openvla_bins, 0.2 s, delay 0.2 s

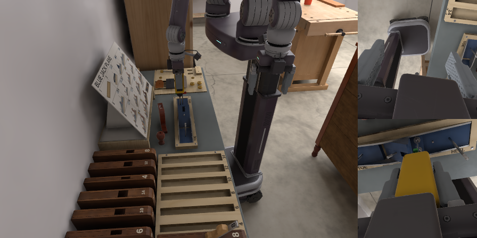R 1 -165 1058, 6 78 62, -4 -62 78, 46. L 284 -95 736, 4 78 63, -100 1 5, 94. Base. Camera 716, -5 -78 -62

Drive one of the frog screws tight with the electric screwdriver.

128 129 129 128 128 128 98 128 128 128 128 128 128 255 128 128 128
